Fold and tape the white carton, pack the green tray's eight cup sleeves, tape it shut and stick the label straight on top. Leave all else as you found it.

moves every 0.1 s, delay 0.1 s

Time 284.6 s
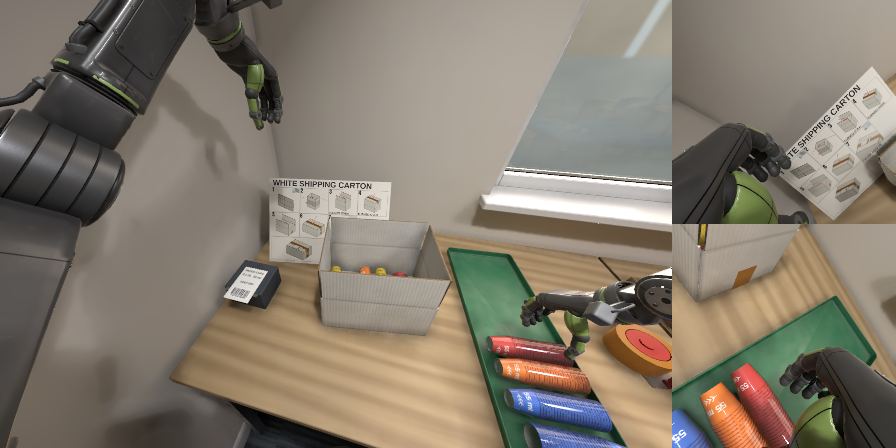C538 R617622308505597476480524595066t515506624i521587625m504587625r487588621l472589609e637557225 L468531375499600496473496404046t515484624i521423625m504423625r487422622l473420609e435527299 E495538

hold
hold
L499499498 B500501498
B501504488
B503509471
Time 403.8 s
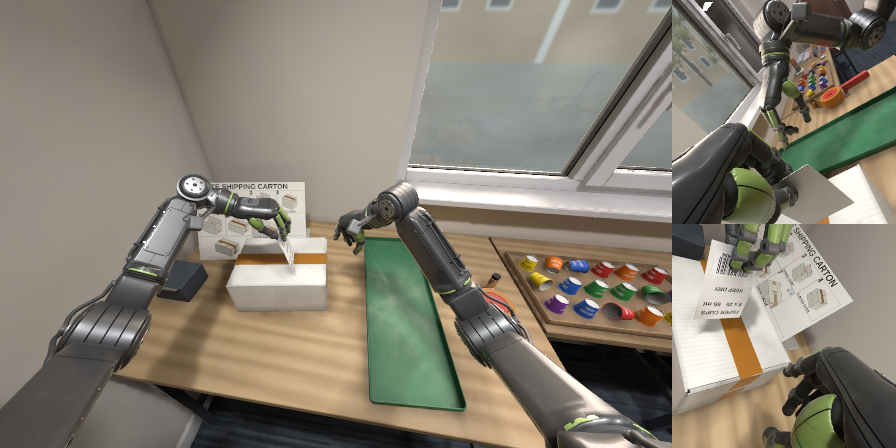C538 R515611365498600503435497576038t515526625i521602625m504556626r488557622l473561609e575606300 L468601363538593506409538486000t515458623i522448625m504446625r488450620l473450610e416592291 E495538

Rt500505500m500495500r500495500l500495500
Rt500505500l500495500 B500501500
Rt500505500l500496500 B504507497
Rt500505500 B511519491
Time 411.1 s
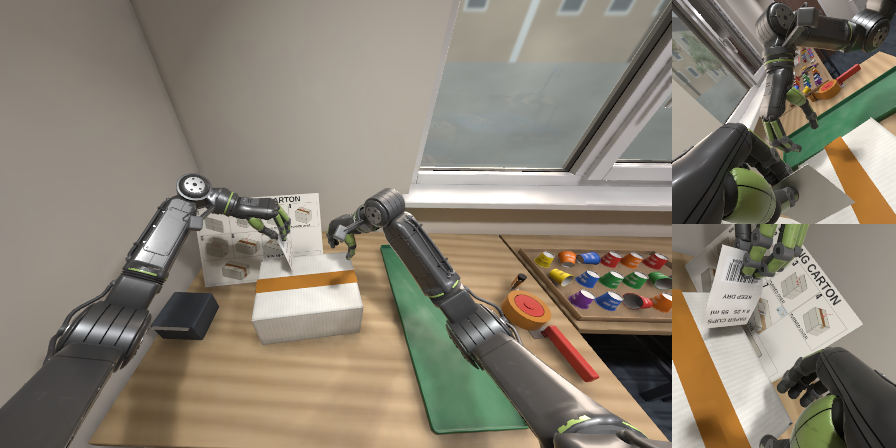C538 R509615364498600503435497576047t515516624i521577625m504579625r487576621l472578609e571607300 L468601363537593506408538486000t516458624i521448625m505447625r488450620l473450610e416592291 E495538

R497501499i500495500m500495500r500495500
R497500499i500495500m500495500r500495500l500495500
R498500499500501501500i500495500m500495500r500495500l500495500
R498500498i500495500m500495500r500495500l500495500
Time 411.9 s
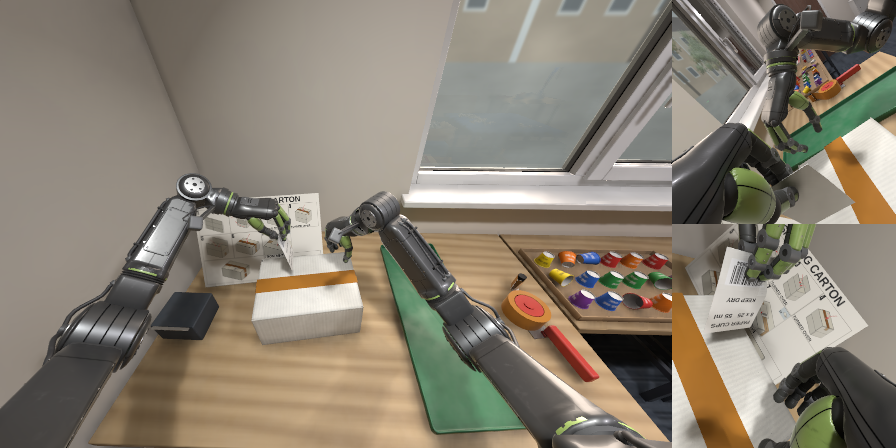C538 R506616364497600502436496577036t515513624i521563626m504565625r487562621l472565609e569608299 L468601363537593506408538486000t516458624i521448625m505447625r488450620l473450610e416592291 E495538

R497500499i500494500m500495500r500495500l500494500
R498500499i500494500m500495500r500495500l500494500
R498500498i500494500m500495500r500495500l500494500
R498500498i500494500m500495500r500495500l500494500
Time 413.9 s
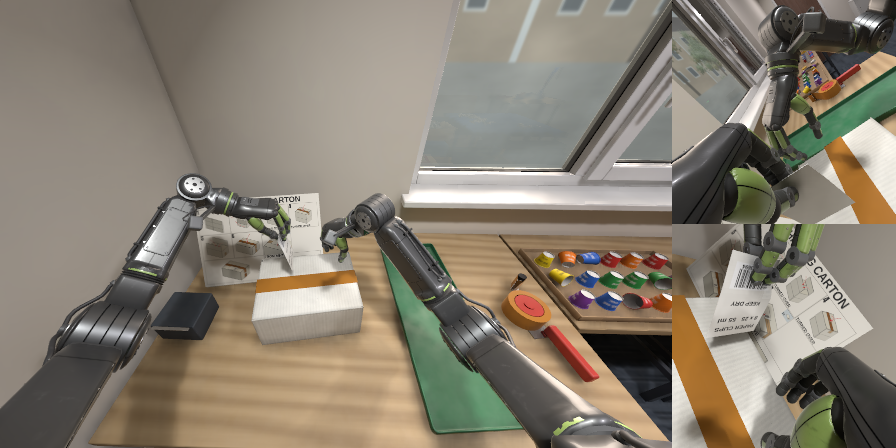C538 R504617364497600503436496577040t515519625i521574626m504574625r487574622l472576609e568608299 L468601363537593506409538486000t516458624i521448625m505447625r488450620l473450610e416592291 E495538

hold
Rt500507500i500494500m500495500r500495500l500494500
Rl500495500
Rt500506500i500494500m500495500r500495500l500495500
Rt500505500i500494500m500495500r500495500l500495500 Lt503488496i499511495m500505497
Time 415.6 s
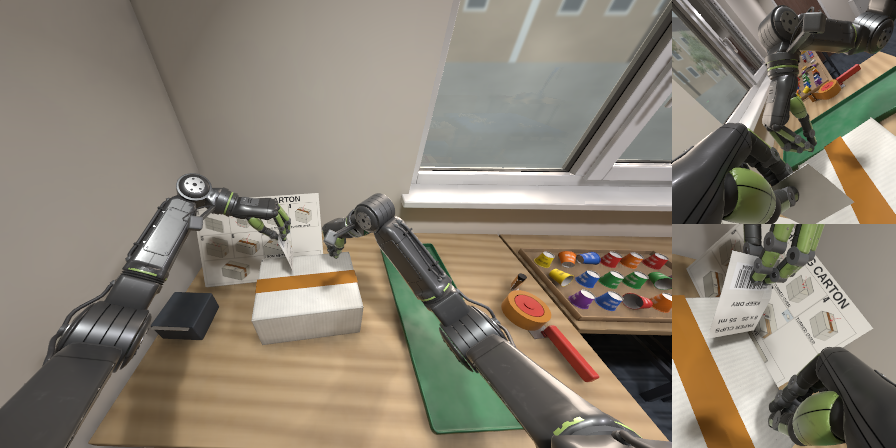C538 R504617364497600503436496577000t515542625i521552626m504552625r487551622l472553609e568608299 L468601363537593506409538486000t516458624i521448625m505447625r488450620l473450610e416592291 E495538

Rt500504499i500497499m500501500
Rt501503498i499496498
Rm500500501 L502500499500500498500
R498498499502501500500m500499500 L508506500502500490500
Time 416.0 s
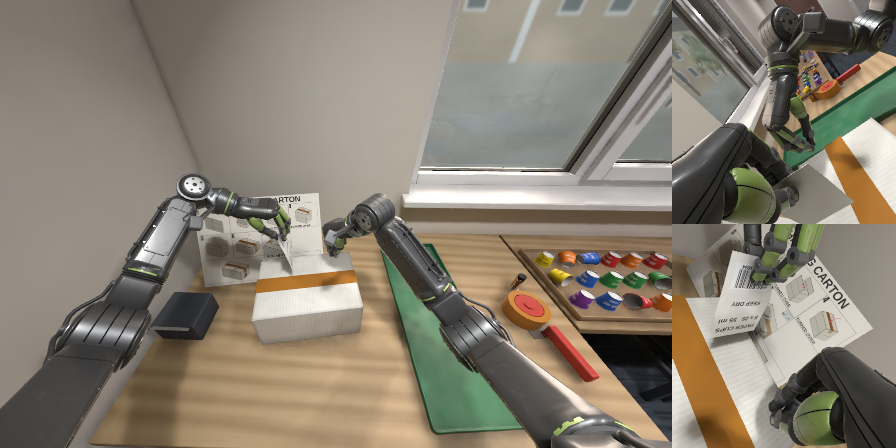C538 R504617364497600503436496577000t515542624i521552626m504553625r487551622l472553609e568608299 L468601363538592506409539486000t516458624i521448625m505447625r488450620l473450610e416592291 E495538

R494498499i500496499e501496503 L514512500504500481500
R492500499502500500500t501505499e501494504 L516516500504500477500
R492501500e500495504 L517516501504500476500
R491503499e498495504 L518517501505500476500
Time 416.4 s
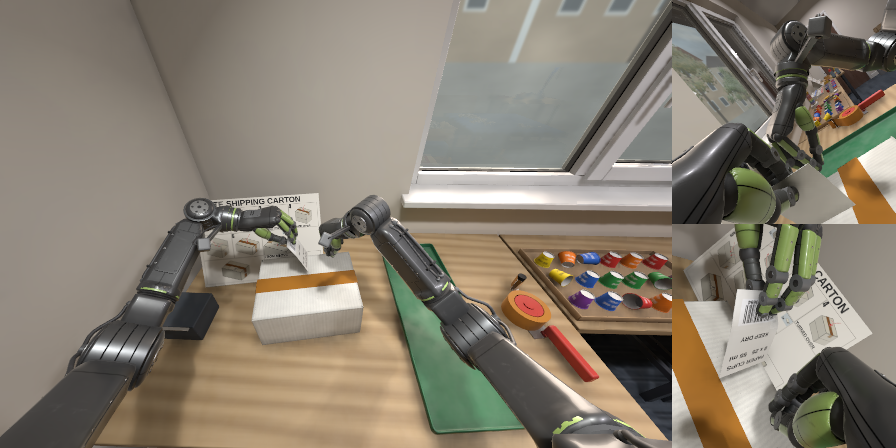C538 R501617364498600505436494577000t515543624i522552626m504552625r487551622l472553609e569607300 L475607364566575511426566489000t516458624i521448625m505447625r488450620l473450610e422603287 E495538

R491503499e498495504 L517517501505499477500
R491503500500500500500t501504499e498495504 L506518500503499480500
R491505500i499497499e497496504 L495519498502500484500
R491505500 L493516497502500489500
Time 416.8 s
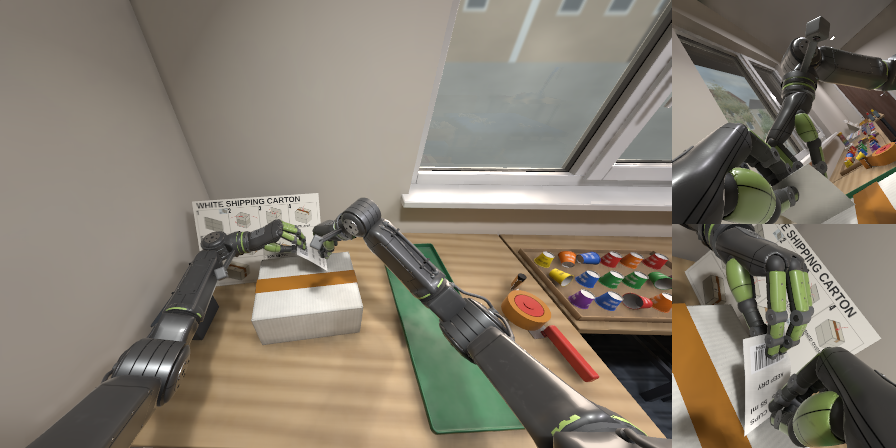C538 R497620365498600505436495577000t515543624i521552626m504552625r487551622l472553609e568605302 L478615365585551515450586493000t516458624i521448625m505447625r488450620l473450610e429610286 E495538

R491505499499500500500 L496511497501500494500
R491506499 L495508498
R492506499 L493508498500501499500
R492506499 L492510498
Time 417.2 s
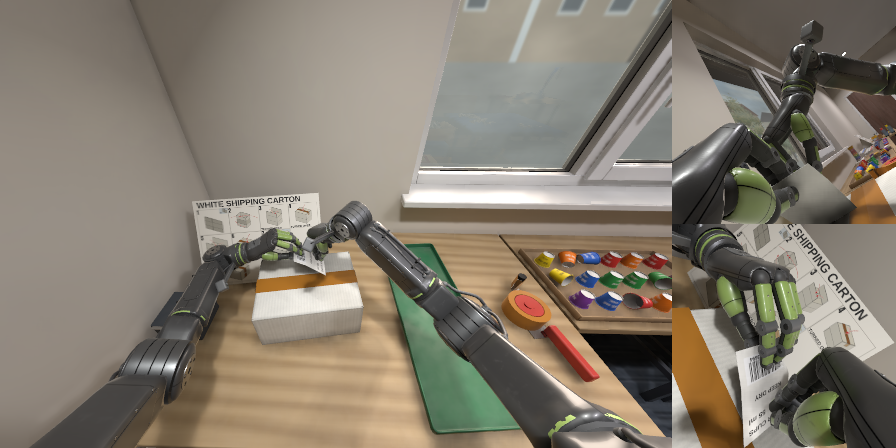C538 R493623365498600504436496577000t515543624i521552626m504552625r487551622l472553609e565605302 L476620365588545515455589494000t516458624i521448625m505447625r488450620l473450610e431609287 E495538

R492506500499500500500 L492511497500500501500
R492506500t500503499 L493511497500500504500
R492506499 L495510498499500506500
R495510498i500497499 L498507498499500509500
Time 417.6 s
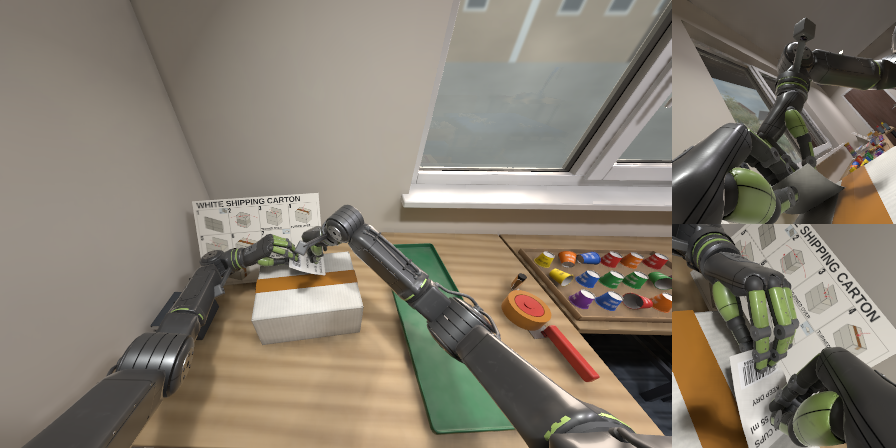C538 R489626365498600503436497577000t514542624i521552626m504552625r487551622l472553609e562605302 L473625364586549514452587493000t516458624i521448625m505447625r488450620l473450610e430607288 E495538

R500515499 L500504498499500511500
R502514499 L502501498499500510500
R501510499i500497499 L502500498499500507500
R501508499 L501500498500500504500
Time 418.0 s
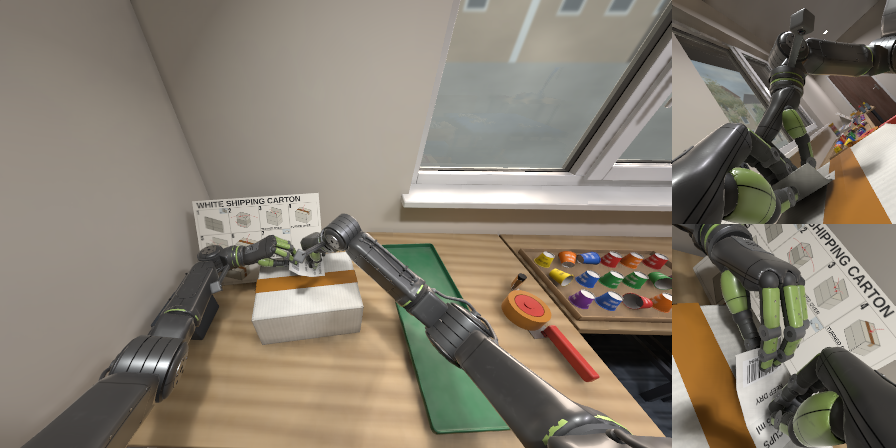C538 R488631365498600503436496577000t514542624i521551626m504552625r487551622l472553609e561608300 L472627364578561514440579492000t516458624i521448625m505447625r488450620l473450610e427608286 E495538

R501510498t501504498
L501498499500500500500
R502509498t502511496i499496498m500498499
Rt504525489i499488495m500495497
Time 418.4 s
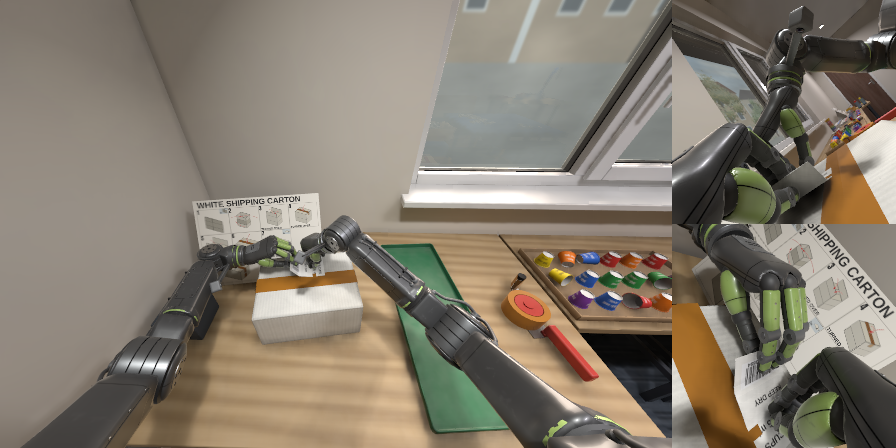C538 R488631366497600504436495577000t514542624i521550625m504552625r487551622l472553609e561608300 L473628364578562514439579492000t516459624i521448625m505447624r488450620l473450610e427608286 E495538

Rt506536480i498481490m501491495
Rt507536479i497480490 Lt501490497i499508497m500503499
Rt507532481 Lt500497499i500503499m500501500
Rt507530482 Lt500501500i500499500m500499500r500499500l500499500
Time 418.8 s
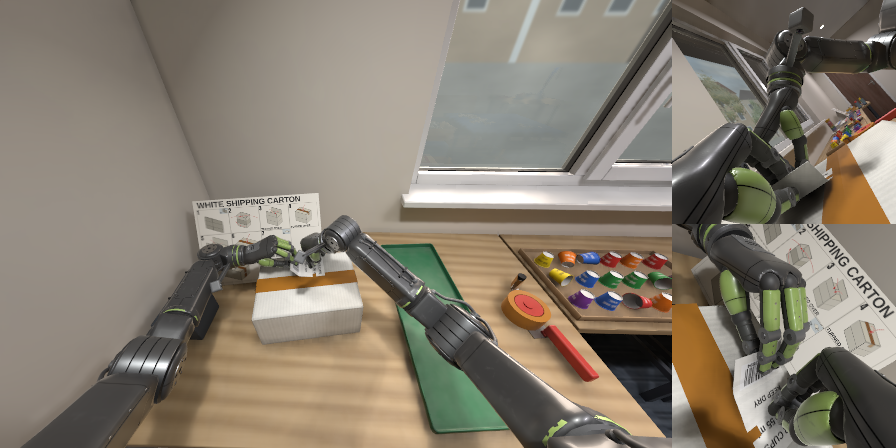C538 R488631366497600504437495577000t513549622i522549625m504553625r487551622l472553609e561608300 L473627364578562514439579492000t516459624i521448625m505447625r488450620l473450610e427608286 E495538

Rt506526484i498484491m500491495 Lt500503500i500497500m500497500r500496500l500496500
Rt504518490i499488495m500494497 Lt500504500i500494500m500494500r500494500l500495500
Rt503511494i500493497m500496498 Lt499510499i500488500m500489500r500490500l500484500
Rt502502498i499498500m500499500 Lt498510498r500490501
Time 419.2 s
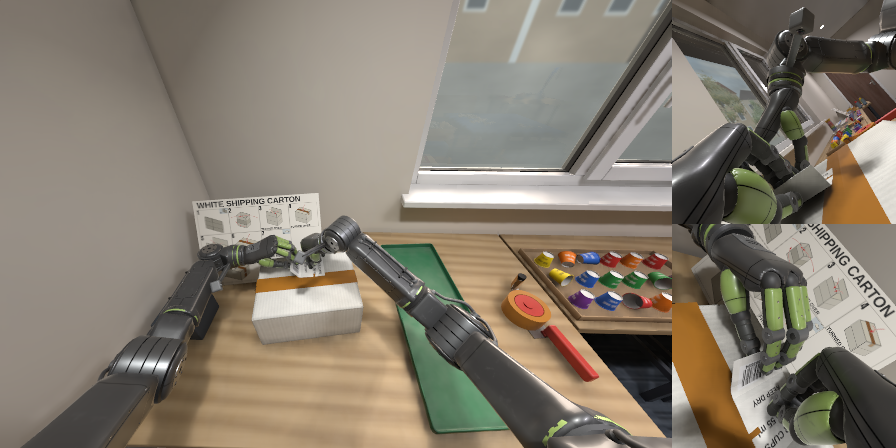C538 R488632366497600504436495577000t514551621i524545624m504553625r487551622l472553609e561608300 L473627364578561514439579492006t517465625i521444625m505443625r488446620l473446610e427608286 E495538

Rt499494501i498505502m499500501 Lt498510499m500494501r500490501
Lt498506499i500497500l500496499
Rt501496501m500500501
Rt501497501i502505502 Lt499505499i500495500m499496500r500495500l500495500
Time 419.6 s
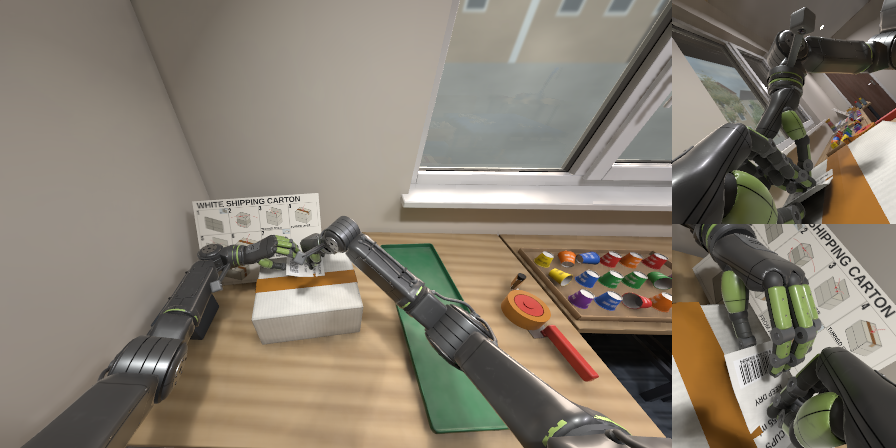C538 R488632366497600504436495577000t512548621i522546624m503553625r487551622l472553609e561608300 L473627364578561514439579492026t515476623i521435625m505435625r488434621l473433609e427608287 E495538

Rt501497501 L498498499t499505500
Rt500497501 L497496499t499508500i500493500m500492500r500493500l500493500
Rt500496501 L495495499t499507500
Ri502505502 L493495498t499509500i500494500m500493500r500494500l500493500
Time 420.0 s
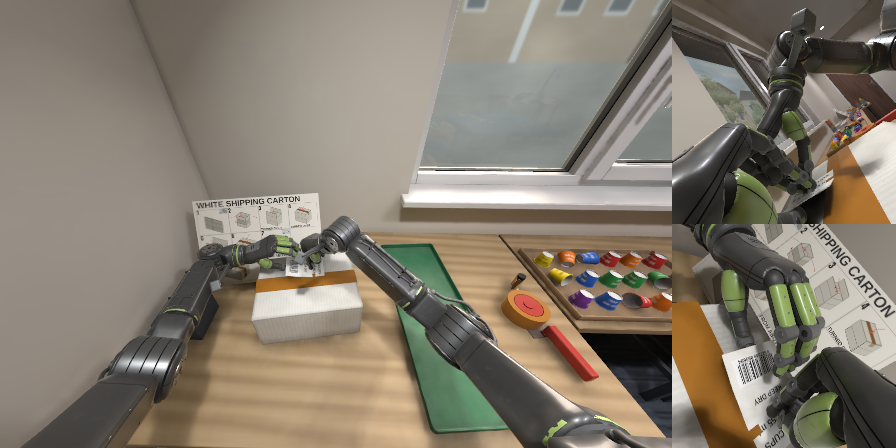C538 R488632366497600504436495577000t512548620i523546624m503553625r487551622l472553609e561608300 L472627364578561513439579492038t515481624i521428625m504428625r488427621l473426609e427608286 E495538

Rt499496500m499501501 L490494498500500501500
L488494498500500503500l500497500
L485494498499500505500
L486496497499500507500t500497501
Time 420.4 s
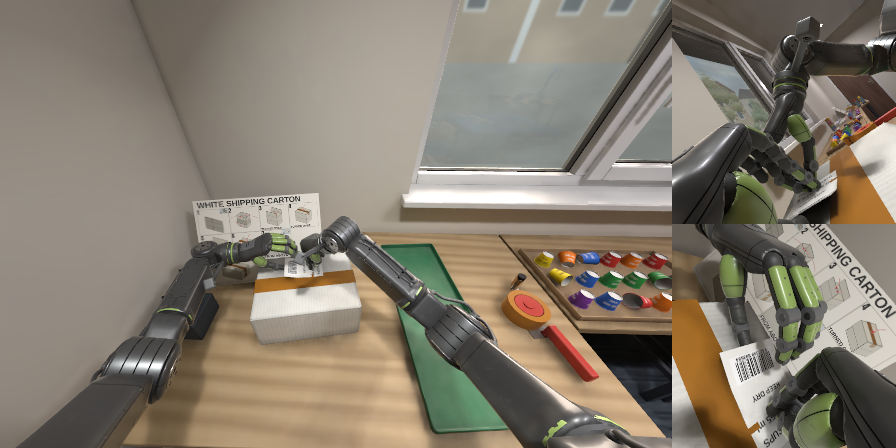C538 R488632366497600504436495577000t512546620i523546624m503552624r487551622l472553609e562608300 L468625364576564513436577492049t514488624i521424625m504424625r488424621l473421609e424607286 E495538

Ri502505502 L485496497499500510500t501495501
Rm500503502 L485495497498500511500
L491496498499500507500
L498498498500500503500t500499500
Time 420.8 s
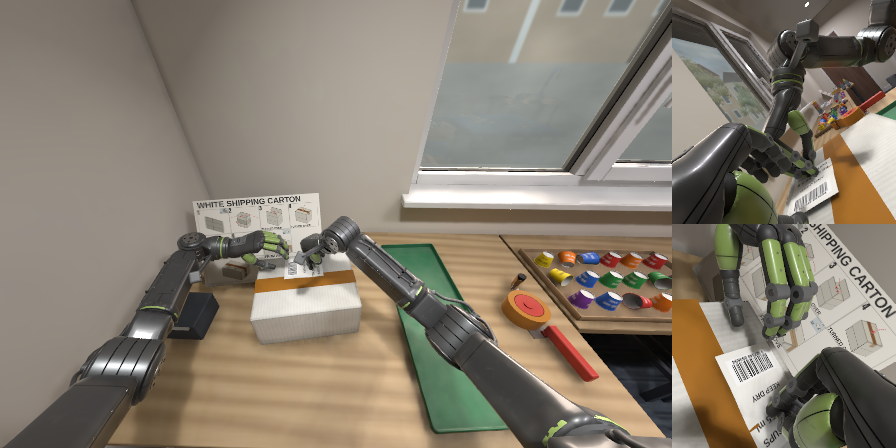C538 R488632366497600504436495577000t512546620i523546624m503552624r487551622l472553609e561608300 L462624363567573512427568490045t515483624i521424625m504423625r488424621l473421609e420606285 E495538

L501499499
hold
L500498498500500501500
L496497488498501506500
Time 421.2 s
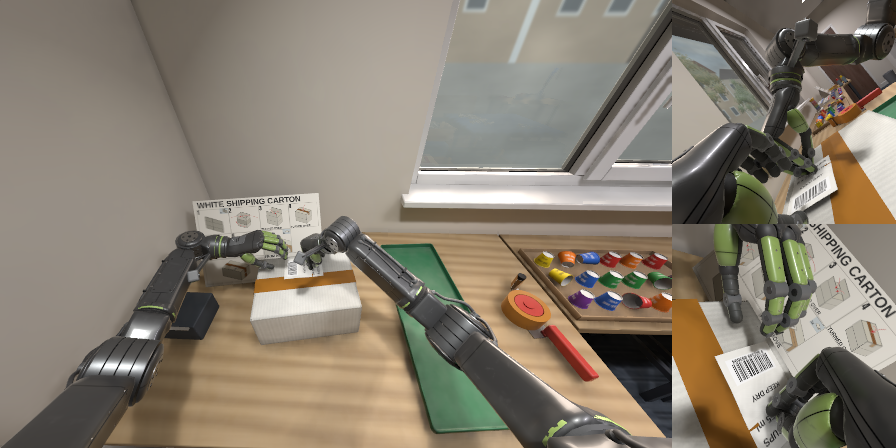C538 R488632366497600504436495577000t512546620i523547625m503553624r487551622l472553609e561608300 L461624363565575512426566490044t515483624i521424625m504423625r488424621l473421609e419606285 E495538

L492497476496502510500e479503484
L497499467497502511500
Rt499497501 L505501462498501509500
L509506465498500507500
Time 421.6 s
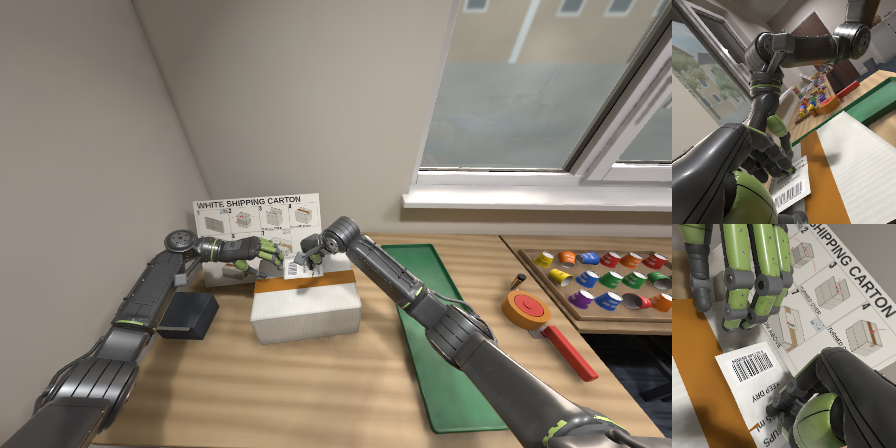C538 R488632366497600504436495577000t512546620i523547624m503553624r487551622l472553609e562608300 L459624352555583508417555489044t515483624i521424625m504423625r488424621l473421609e412608278 E495538

L508508473499500505500
L506510484
L503510492
L501509497
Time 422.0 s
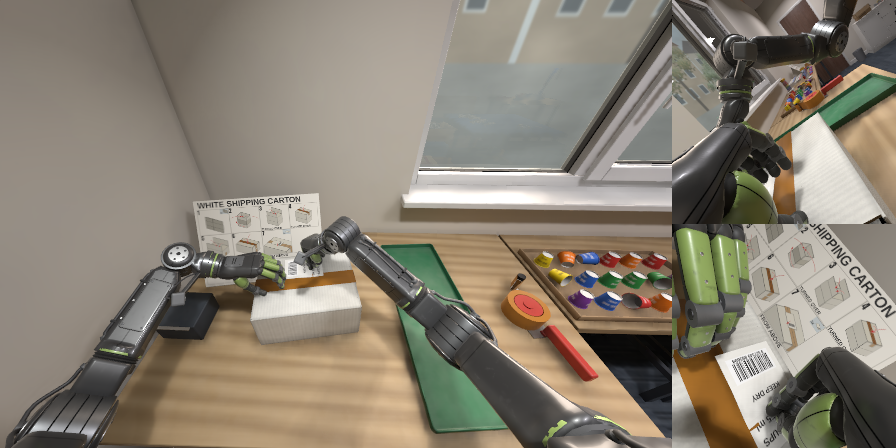C538 R488632366497600504436495577000t512546620i523547625m503553624r487551622l472553609e562608301 L461628342550587507414550489043t515481624i521424625m504423625r488424621l473421609e407614267 E495538

L502510499
Lt501504501
L504509499t501506501
Lt501509501
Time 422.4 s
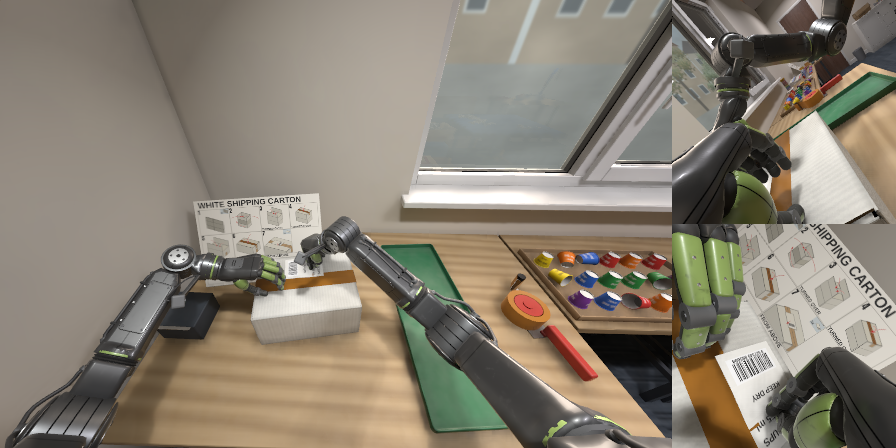C538 R488632367498600504436495577000t512545620i524547625m503553624r487551622l472553609e562608301 L461629342549587507414550489037t515476623i521424625m504423625r488424621l473421609e407614267 E495538

Rt499498501 Lt501511502
Lt501513502
R503505498 Lt501514502
Lt501516502
R508504497 L503507499t501517502
R512504495m500501501 Lt501519502
R511505492t499499500i499501500m500500501 Lt500520502
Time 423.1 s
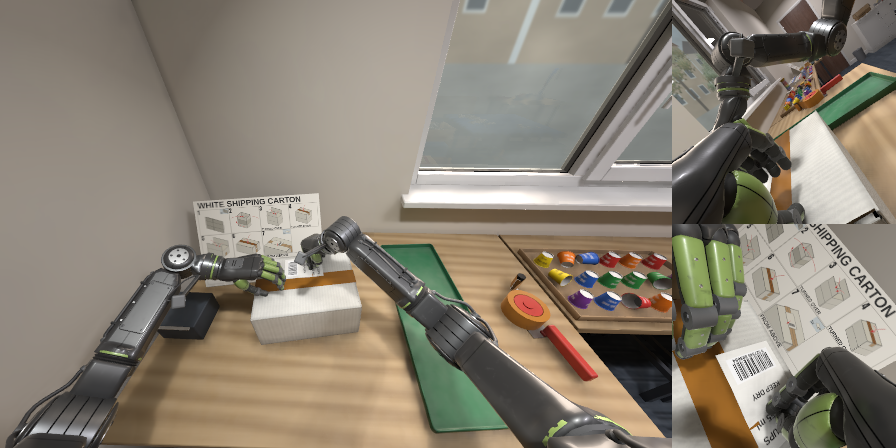C538 R489632366497600504436495577000t511544621i525550626m503554625r487551622l472553609e563609300 L461629342550587507414550489038t515476623i521424625m504423625r488424621l473421609e407614267 E495538

R505505489t501513495i498492497m500496499 Lt500520501
R493505490t502526487i496485493m500493497 Lt500521501
R482505492t503528484i498486493m501492496 Lt500521501
R474504492t502518490i501493496m501495498 Lt500521501
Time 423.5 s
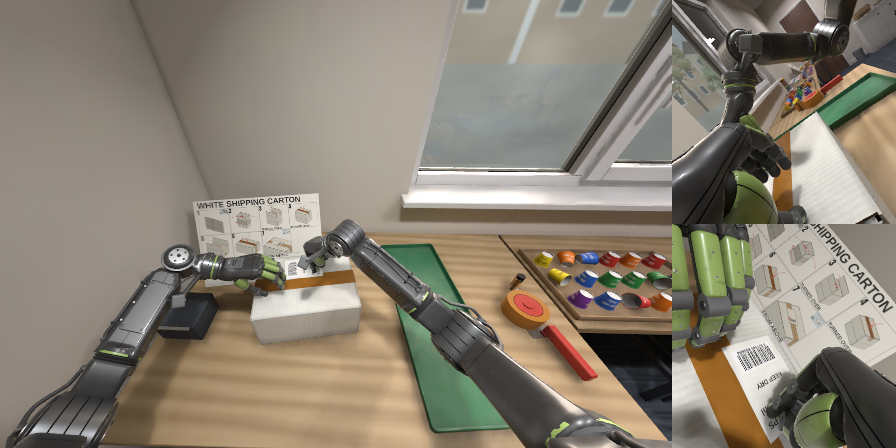C538 R488632363498600504436495577000t509549619i518543623m502553624r487551622l472553609e561610300 L461629342549587507414550489040t515479624i521424625m504423625r488424621l473421609e407614268 E495538

R470504494t503510495i504499500m501497500 Lt500522500
R469503495t502500499i504504502m501499501
R471504495t500494502i501509504m501501503 Lt500523500
R476503497m500501502
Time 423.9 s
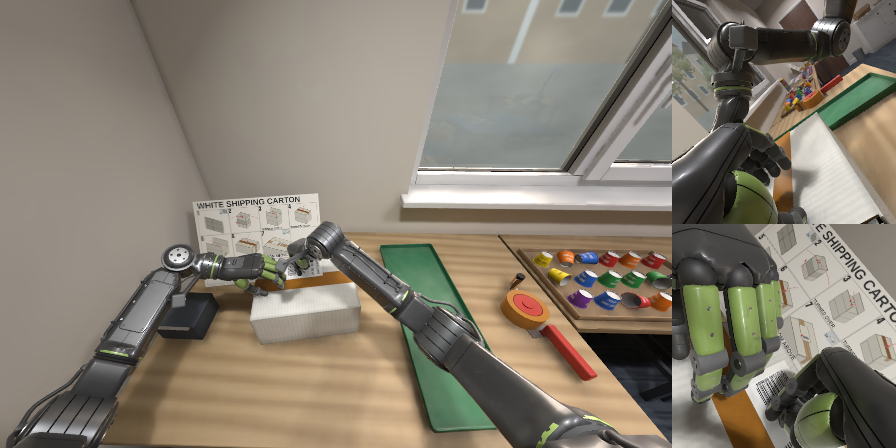C538 R478632361498600504436496577000t510549619i523543623m502554625r487551622l472553609e554609301 L461629342549587507414550489041t515479624i521424625m504423625r488424621l473421609e407614268 E495538

R482503499t500496501 Lt500524500
R488503504 Lt500525500
R494503509i500501500
R499503511 Lt500526499
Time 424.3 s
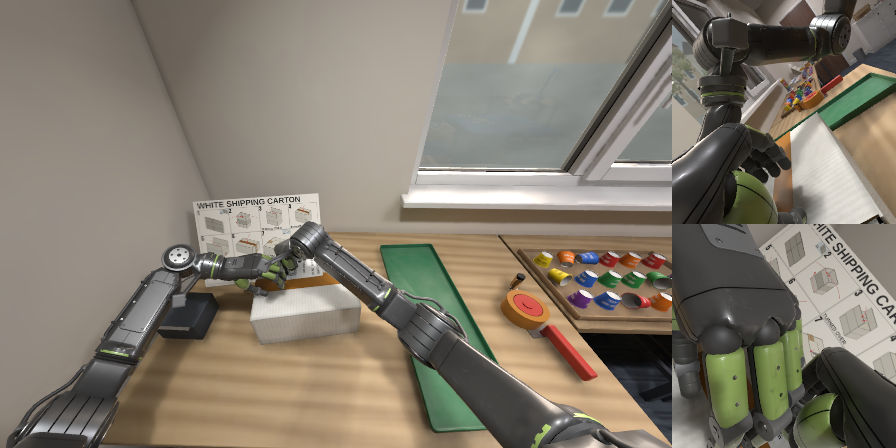C538 R469632362498600503436496577000t511544620i523548625m502551624r487551622l472553609e546606302 L462629342550586507414550489041t515480624i521424625m504423625r488424621l473421609e407614268 E495538

R503503513
R509503512
R515503510m499505503
R521504508
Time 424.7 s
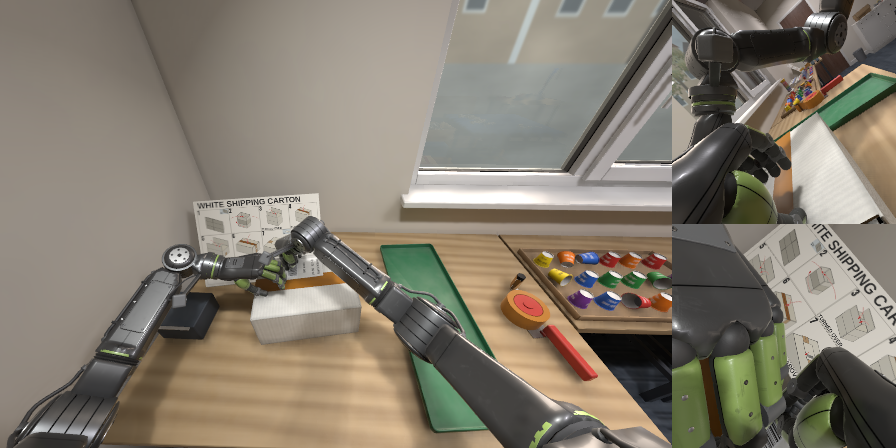C538 R470632366498600503436496577000t511543620i522546624m503551624r487551622l472553609e546604303 L462629342550586507414550489042t515480624i521424625m504423625r488424621l473421609e407614268 E495538

R526504506499500500500
R530505504i500503501
R532505503m500503502
R531505502 Lt501525499
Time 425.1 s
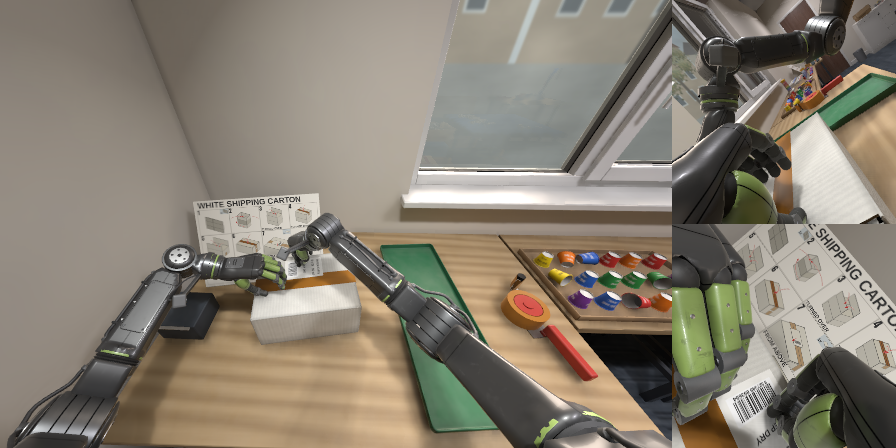C538 R480632369497600504436495577000t511543620i522546624m502552625r487551622l472553609e553605303 L462629342550586507414550489042t515480624i521424625m504423625r488424621l473421609e407614268 E495538

R528505501m500502501
R519506500 Lt501524499
Lt501523499
Rt501500500 Lt501521499
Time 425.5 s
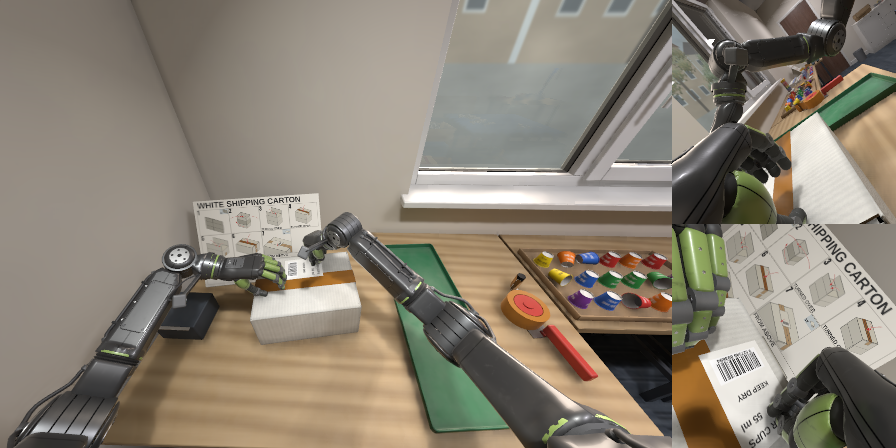C538 R489632370497600504436495577000t510543620i522547625m503553625r487551622l472553609e561607302 L462629342550586507414550489042t515481623i521424625m504423625r488424621l473421609e407614268 E495538

Lt501519500
Lt502518500
Rm500501501 Lt502516500
Lt503515500
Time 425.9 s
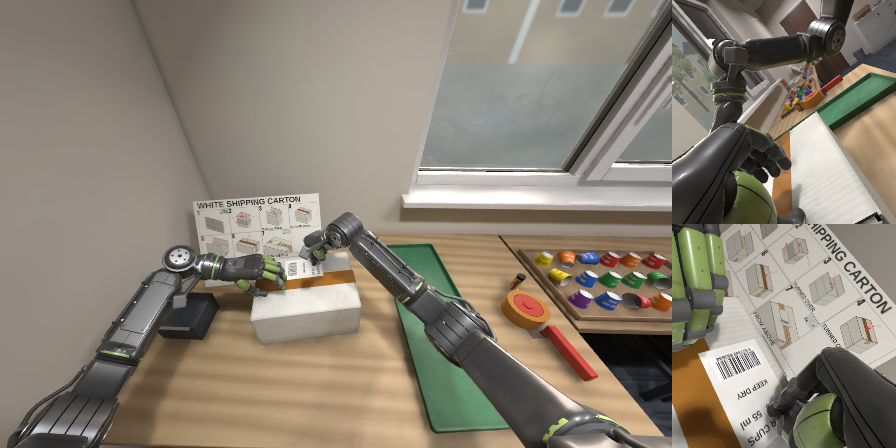C538 R490632370497600504436495577000t511544620i522547625m503553625r487551622l472553609e561607302 L462629342550586507414550489042t515480621i521424625m504423625r488424621l473421609e407614267 E495538

Ri500501500
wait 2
Lt503515502
hold
Rm500500501
Lt503515502
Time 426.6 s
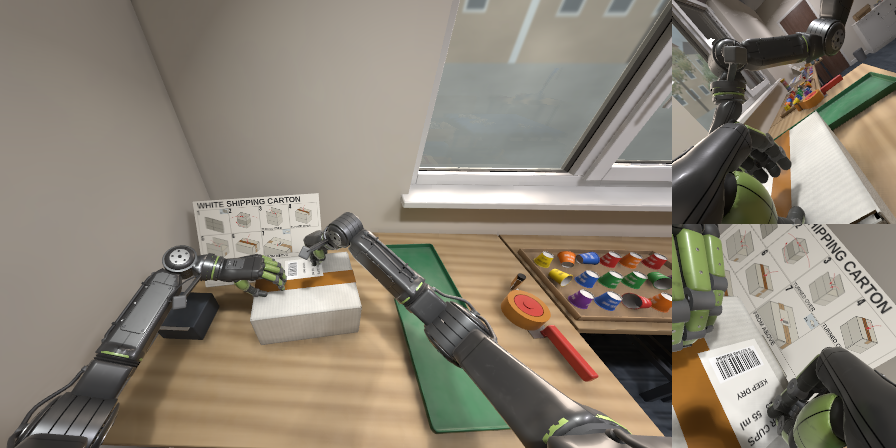C538 R490632370497600504436495577000t511543620i522546624m503553624r487551622l472553609e561607301 L462630342550586507414550489040t516479621i521424625m504423625r488424621l473421609e407614267 E495538

hold
Lt503514502
Ri501503501
Rm500500501
hold
Lt503514501
hold
Rm500499501 Lt503513502
Ri500502501
Lt503512502
hold
R503502498 L501505498t504512502
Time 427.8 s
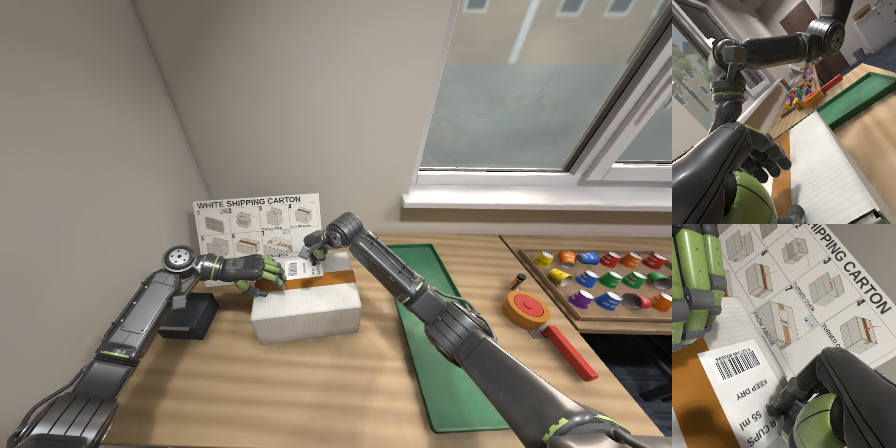C538 R490632370497600504436495577000t511543620i522548625m503552625r487551622l472553609e561607301 L462630342550586507414550489040t516478621i521424625m504423625r488424621l473421609e407614267 E495538

R503497498 L501504498
R503490499 L501501498
R502482499 L501496498
R501476499t501501501 L501487498t503512502
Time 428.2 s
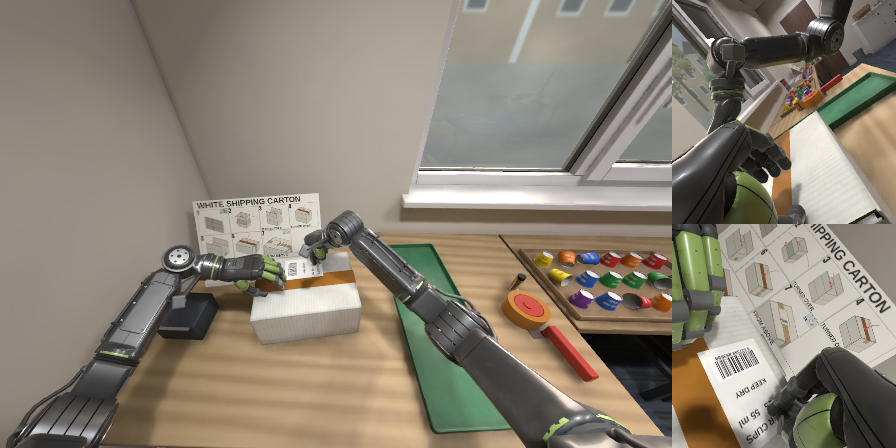C538 R490629369498600503436497577000t511543620i522548625m503552626r487551622l472553609e561605302 L462629342550587507414550489041t517480622i521424625m504423625r488424621l473421609e407614266 E495538

R500473499i499499500 L500476498
R501475498501499500500t501499501i500501501m500500499r500501500l500502500 L500473498504496500500t497499501
R503482497501497500500t501490502i501509502m499508501r500509501l499509501 L501482496511488502500t496494501
R505490495501496499500t501478502i502520502m500518502r500517500l499519501 L502489495517482502500t496493501
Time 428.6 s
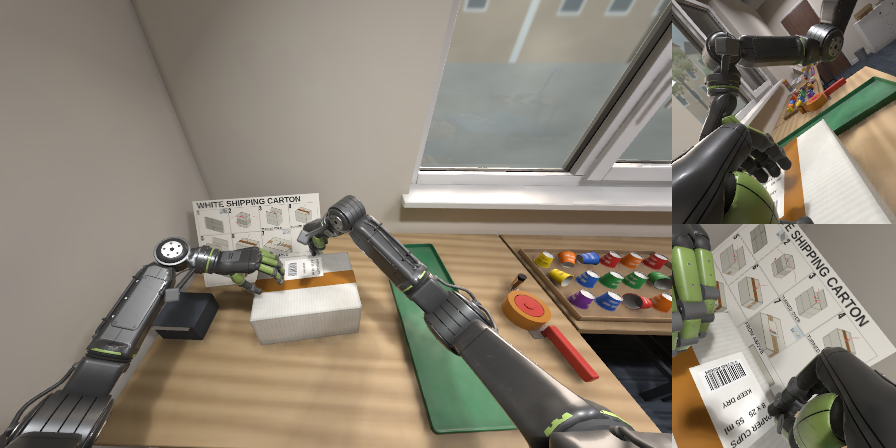C538 R491620369498600503436496577000t511543621i522548625m503553626r487551622l472553609e561602304 L461621341549587510414550488051t519490623i521424625m504423625r488424621l473421609e405612266 E495538

R505493495501495499500t501476501i500519500m501518500r500521500l500520500 L502490495519480501500
R504494496501495500500t501484500i499516499r500513499 L501490496518479500500
R504496496501495500500t501493500i498510499m501506498r500508500l501507499 L502490497517479498500
R504498496500495500500t501498501r500503500 L502489499516478497500
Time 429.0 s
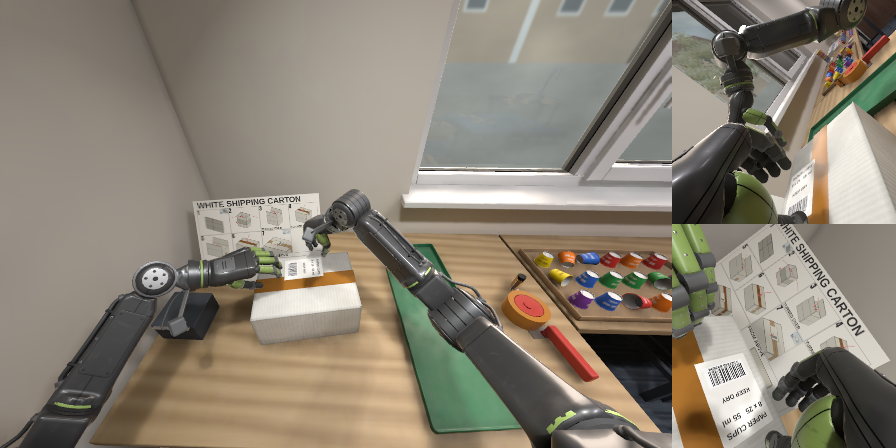C538 R492616368498600505430496571037t512519623i522570626m504572626r487572622l472575610e564601305 L461616341537579549420554475044t515483624i521424625m504423625r488424621l473421609e402620246 E495538

R503499496500495500500t501500501m500502500 L502487500514477495500
R503499496500496500500 L499486500509477493500
R502499495500496500500t501501500 L492487500501478490500e535524484
R502499495500496500500 L483490500493481489500
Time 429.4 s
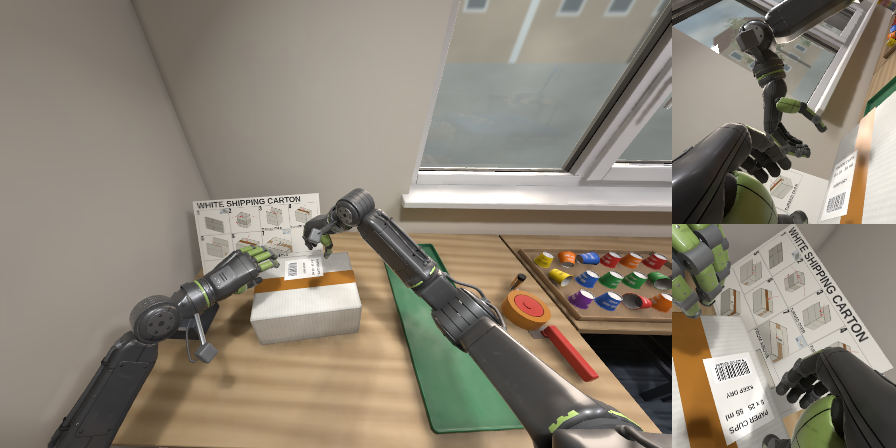C538 R493616366498600505425496566041t513519624i521574626m504574626r487575622l472577609e565601305 L460610342523566572437566459044t515483624i521424625m504423625r488424621l473421609e413629235 E495538

R501500496500496500500t502501501 L474494501485486490500
R500500496499496500500 L469498502479491492500
R500500496499497500500 L467500503477496493500
R500499497500497501500 L467501502478498495500
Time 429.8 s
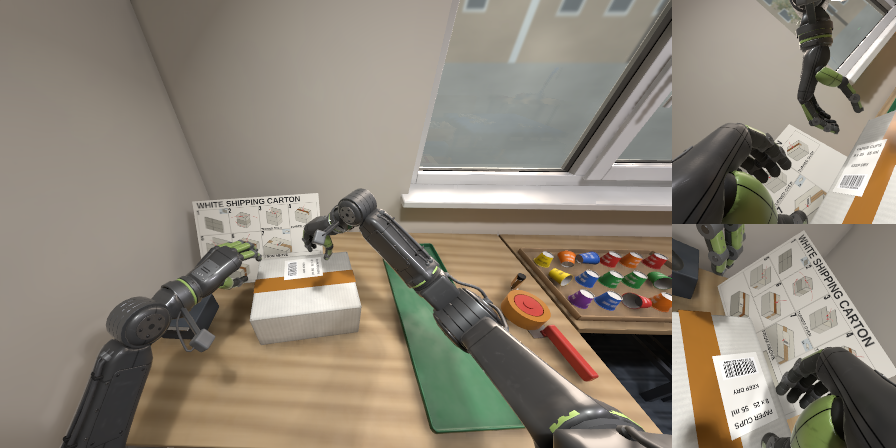C538 R493616365498600504422496562040t515519624i521574626m504574626r487575622l472577609e565601305 L450609343520577561455563436044t515483624i521424625m504423625r488424621l473421609e414629238 E495538

R500499496500497501500 L469500502479500497500e477480522
R501499496499497500500 L472500502481501498500e481480522
R501499496499497500500 L475500503484501499500
R501499497499497501500 L478500503487501499500
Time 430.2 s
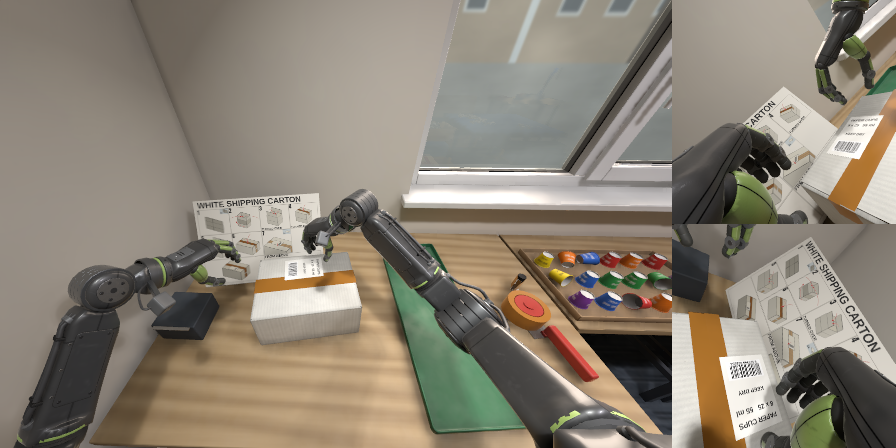C538 R493617363498600503418497558040t515520625i521574626m504574626r487575622l472577609e566602305 L435611343526591531459540418044t515483624i521424625m504423625r488424621l473421609e403619249 E495538

R501499497499497501500 L482500502489501499500
L487500501492501500500
R501498498500499500500
L500498499
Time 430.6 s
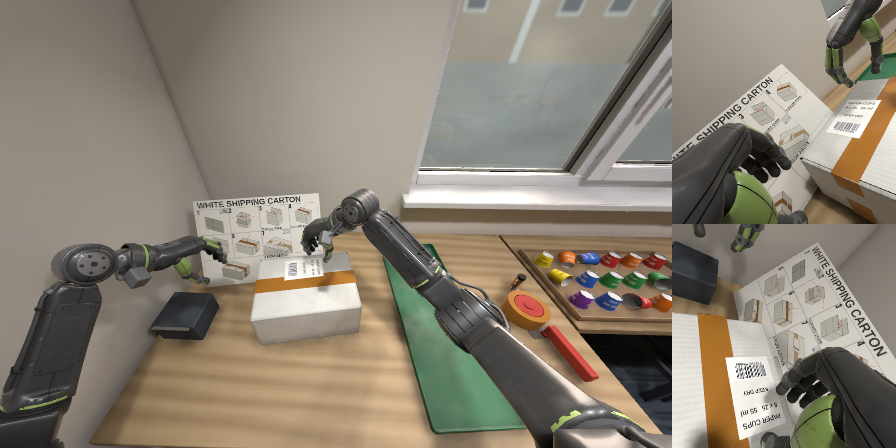C538 R493617362497600502417496555040t515520625i521574626m504574626r487575622l472577609e566602304 L427611343527595517458527413044t515483624i521424625m504423625r488424621l473421609e399614253 E495538

hold
hold
hold
hold
B499501494
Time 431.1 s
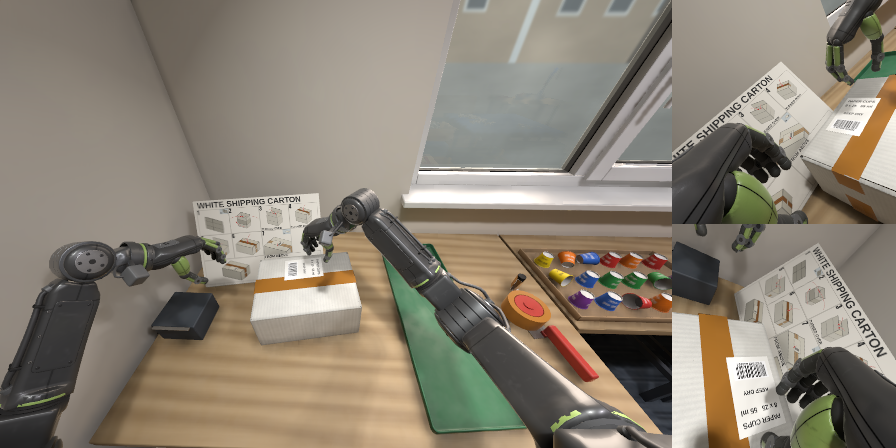C538 R493617362497600502416496555040t515520625i521574626m504574626r487575622l472577609e566601305 L427611343527595517458528413044t515483624i521424625m504423625r488424621l473421609e399614253 E495538

R501499499 B498503483
B497505470
B495508459
L501499499 B494510449
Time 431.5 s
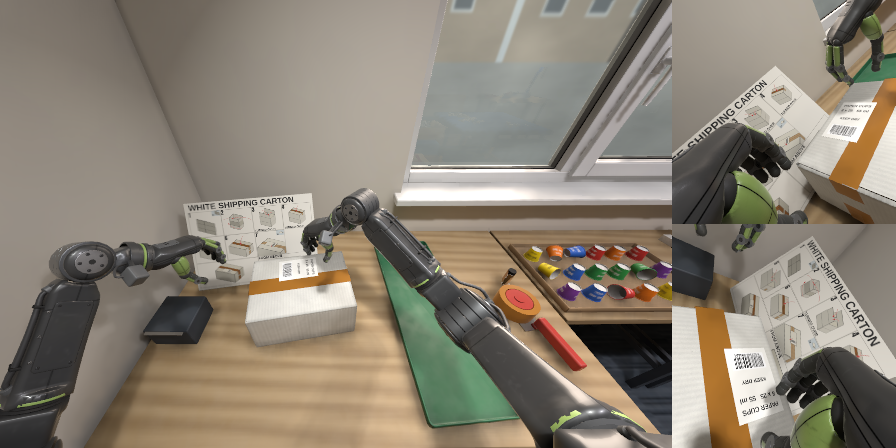C538 R493617362497600502416496555040t515520625i521574626m504574626r487575622l472577609e567601303 L427611343527595517458528413044t515483624i521424625m504423625r488424621l473421609e399614254 E495538

B493511440
B492512433
B491513428
B491514425
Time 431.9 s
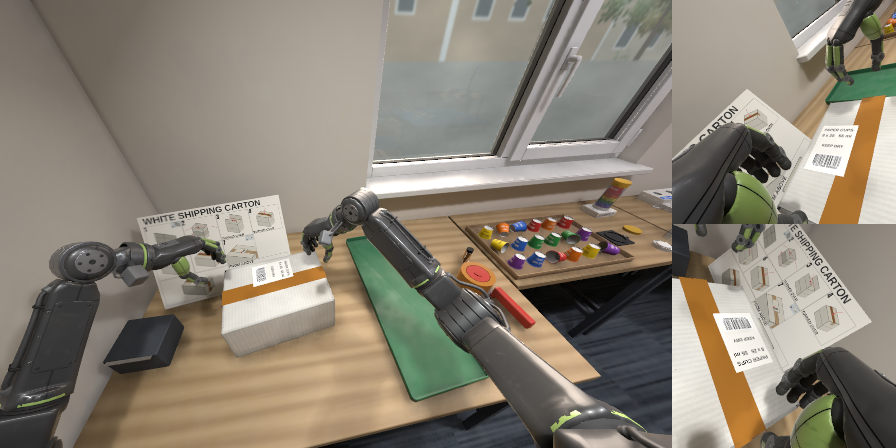C538 R493617362497600502416496555040t515520625i521574626m504574626r487575622l472577609e566601304 L427611343527595517458528413044t515483624i521424625m504423625r488424621l473421609e399614253 E495538

B492514425
B492513427
B492512432
B493511438
